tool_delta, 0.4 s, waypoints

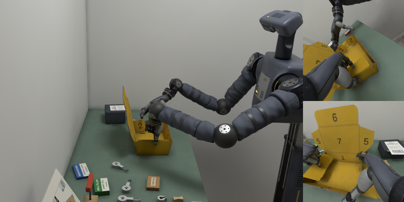R 56 726 1695, 1 74 -67, -100 4 2, 96, tips 14 -28 113, 21 122 114, 4 123 115, -13 123 111, -29 119 90. L 50 752 1496, -4 100 4, 5 4 -100, 19, tips 15 -23 124, 14 -69 125, 7 -45 63, -10 -43 57, -22 -42 52. Base. Camera 1678, 1 35 94, 100 -4 0

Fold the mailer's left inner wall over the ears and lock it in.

R498512508500500500500t501500499i500500500m500500500r500500500l500500500 L502507512496501500485t500490498i502513498m500500500r500500500l500500500
